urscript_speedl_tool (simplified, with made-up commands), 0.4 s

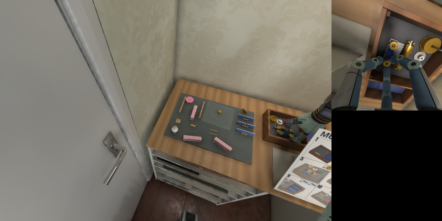R 588 641 310, 0 100 0, 53 0 85, 21, tips 0 -18 147, 17 8 147, -16 9 147. Base. Camera 699, 0 82 58, 100 0 0

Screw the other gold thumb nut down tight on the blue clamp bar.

speedl(in_tool([0.000, 0.000, 0.005, 0.00, 0.00, 0.48]), a=5)
rq_move(255)
set_thumb([0.000, 0.011, -0.004])
set_index([-0.014, -0.006, -0.005])
set_middle([0.013, -0.007, -0.005])
set_base([0.000, 0.000, 0.000])
